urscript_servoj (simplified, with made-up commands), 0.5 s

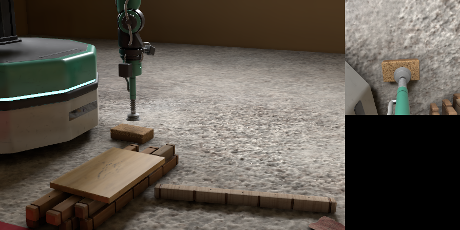R joints -17 44 49 82 0 4 -68, 374 97 58, 1 0 -100, 100 -8 1, 40. Torso joints 134. Camera 912 -984 430, -35 89 -29, 93 36 1
servoj([-0.3003, 0.7753, 0.8546, 1.4270, -0.0079, 0.0765, -1.1792])
rq_move(0)
set_torso([0.134])

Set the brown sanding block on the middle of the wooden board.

servoj([-0.2970, 0.9114, 0.8564, 1.3228, -0.0294, 0.0447, -1.1607])
rq_move(255)
